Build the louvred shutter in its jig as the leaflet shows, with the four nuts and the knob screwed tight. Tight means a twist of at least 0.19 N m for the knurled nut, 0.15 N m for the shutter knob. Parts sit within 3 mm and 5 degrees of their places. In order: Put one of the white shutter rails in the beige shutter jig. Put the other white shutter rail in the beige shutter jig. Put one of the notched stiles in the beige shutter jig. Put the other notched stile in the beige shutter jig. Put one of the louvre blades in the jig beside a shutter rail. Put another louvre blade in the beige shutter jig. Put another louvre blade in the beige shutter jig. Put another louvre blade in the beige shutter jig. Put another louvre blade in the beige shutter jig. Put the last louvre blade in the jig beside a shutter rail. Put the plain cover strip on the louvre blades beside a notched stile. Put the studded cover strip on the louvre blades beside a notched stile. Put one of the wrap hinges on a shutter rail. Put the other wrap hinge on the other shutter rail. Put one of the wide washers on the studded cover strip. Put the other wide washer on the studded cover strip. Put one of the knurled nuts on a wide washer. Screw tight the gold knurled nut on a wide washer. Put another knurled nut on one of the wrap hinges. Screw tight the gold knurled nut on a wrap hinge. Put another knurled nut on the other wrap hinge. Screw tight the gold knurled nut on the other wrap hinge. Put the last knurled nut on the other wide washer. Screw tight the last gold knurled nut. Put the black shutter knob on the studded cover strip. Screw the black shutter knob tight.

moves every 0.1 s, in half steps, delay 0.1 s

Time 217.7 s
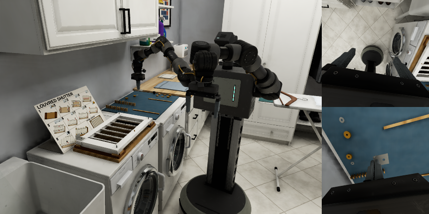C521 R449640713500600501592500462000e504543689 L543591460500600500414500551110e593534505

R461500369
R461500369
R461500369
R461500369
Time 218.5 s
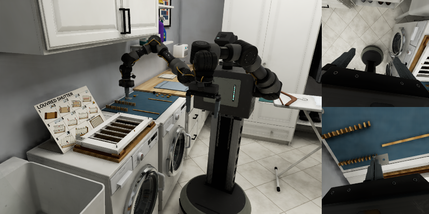C521 R433640659500600500593500463000e489542677 L543591460500600500414500551110e593534505

R463500369
R463502371e435520434
R464504373e438520428
R467506381e444520427
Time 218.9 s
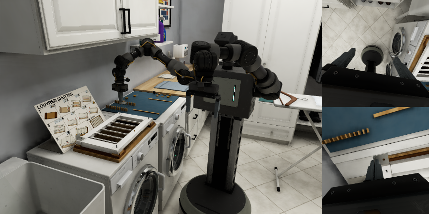C521 R425640633500600500593500463000e475546665 L543591461500600500414500551110e593534505

R471512398
R475520417
R482526446
R490528469
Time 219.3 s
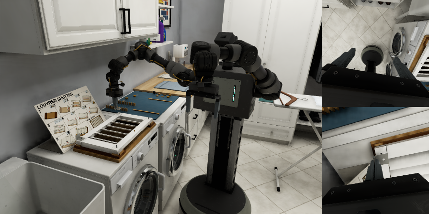C521 R419643613500600501593500463000e465550651 L543591460500600500414500551110e593534505

R496520485
hold
hold
hold
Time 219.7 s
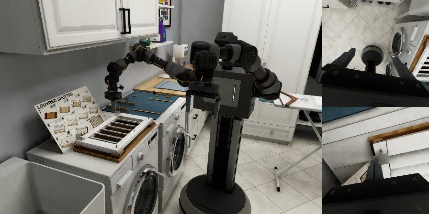C521 R418647611500600500593500463000e462553648 L543591461500600500414500551110e593534505

hold
R504502515
R509504527
R509510527
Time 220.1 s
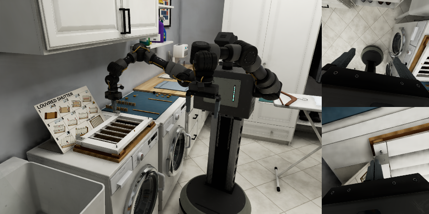C521 R419647612500600500593500463000e462553649 L543591460500600500414500551110e593534505

R508514519
R505514509
R502510502
hold
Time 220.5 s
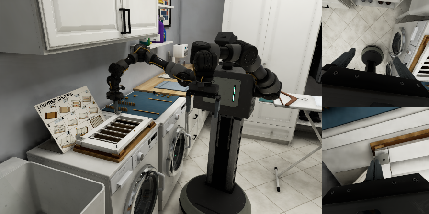C521 R420650616500600500593500463000e463554653 L543591461500600500414500551110e593534505

R500502500
R498502502
R498502502
hold
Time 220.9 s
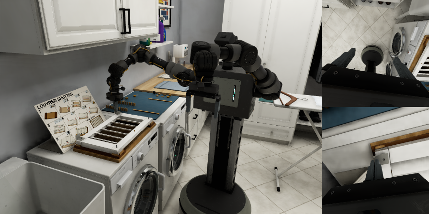C521 R420650616500600500593500463000e463555653 L543591460500600500414500551110e593534505

R500502500
R500504500
R500508500
R500510500
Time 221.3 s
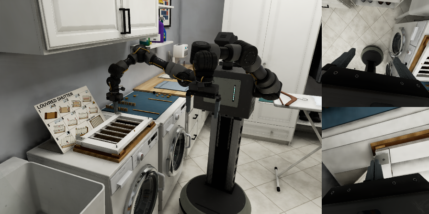C521 R420651616500600500593500463000e463555653 L543591460500600500414500551110e593534505

R500510500
R500506500
hold
hold
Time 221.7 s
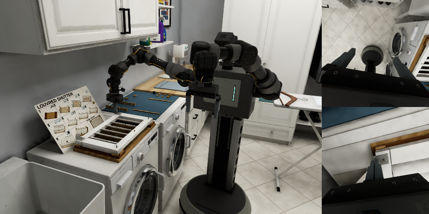C521 R420653616500600500593500463000e462557653 L543591460500600500414500551110e593534505

R500500500500500500514
R500500500500500500513
hold
hold
R502496500
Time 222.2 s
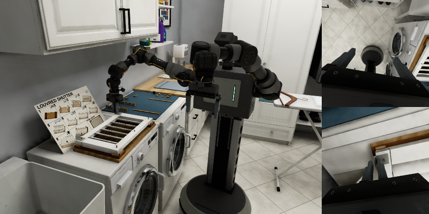C521 R419653616500600500593500463013e462557652 L543591460500600500414500551110e593534505

R502480500
R500462504
R500462520500506500500
R499470542500510500500
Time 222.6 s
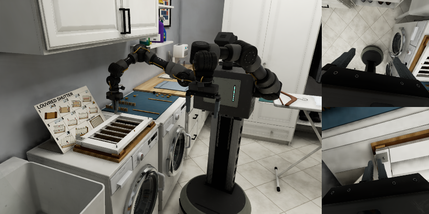C521 R419648616500600500593500463013e463555653 L543591460500600500414500551110e593534505

R498482568500512500500
R496490588500512500500
R496496604500514500500
R497498614500516500516
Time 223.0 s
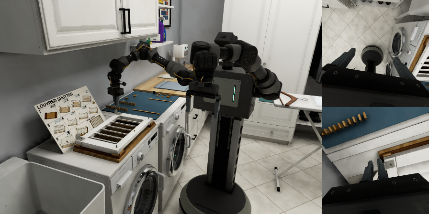C521 R419645631500600500589500455013e468552660 L543591460500600500414500551110e593534505

R496498622502518500500e532486536
R496498626502518500500
R496498626502520500500
R496500624500520500500
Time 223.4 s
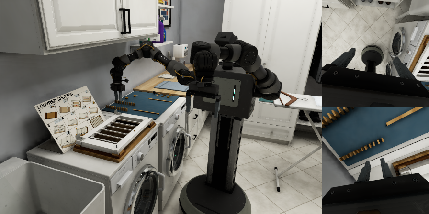C521 R418645656500600500583500444029e475550668 L543591460500600500414500551110e593534505

R496500626500520500500
R496500626502520500500
R496500626502520500500
R496500624502520500500
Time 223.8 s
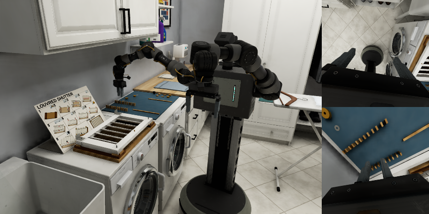C521 R417645682500600499574500433029e478552673 L543591461500600500414500551110e593534505

R494502624502520500500
R494506620502520500500
R495520612500520500500
R497532598500520500500
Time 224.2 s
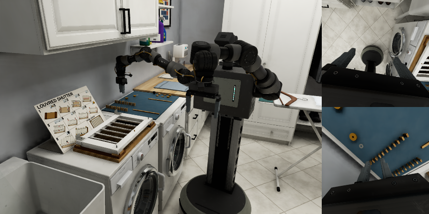C521 R416646707500600500563500423029e474560674 L543591460500600500414500551110e593534505

R498548570502514500500
R497556544502508500500
R498552518
R500542504
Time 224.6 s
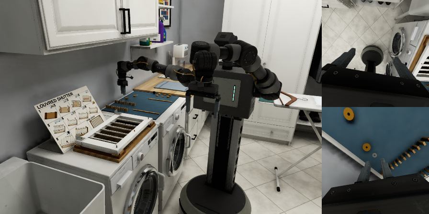C521 R416655720500600499556499417029e469577674 L543591461500600500414500551110e593534505

R500524498
hold
hold
hold
R500514500
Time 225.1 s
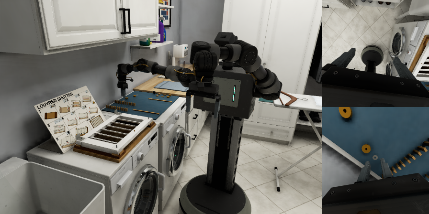C521 R416660720500600500556500417029e469582674 L543591460500600500414500551110e593534505

R500530502
R498540500
R498538500
R500530500
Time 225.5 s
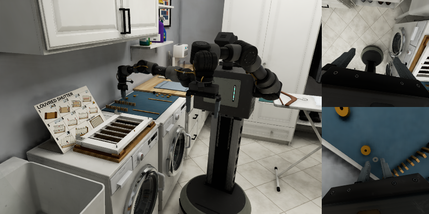C521 R416665720500600500556500417029e469585675 L543591460500600500414500551110e593534505

R500520500
R500510500
hold
hold
